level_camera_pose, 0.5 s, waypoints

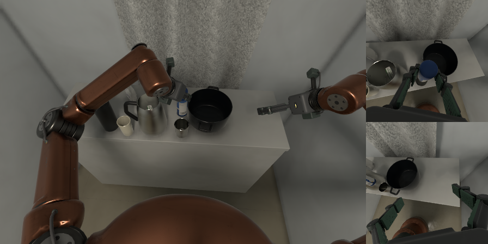R 352 554 465, -17 82 55, 95 0 30, 138. L -6 564 532, 26 80 54, 90 1 -44, 46. Camera 846, 0 81 58, 100 0 0
R588639366483582555595500530138 L498641383526580554590501456046

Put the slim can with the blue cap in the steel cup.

R588638366 L498668382524580555592500460037
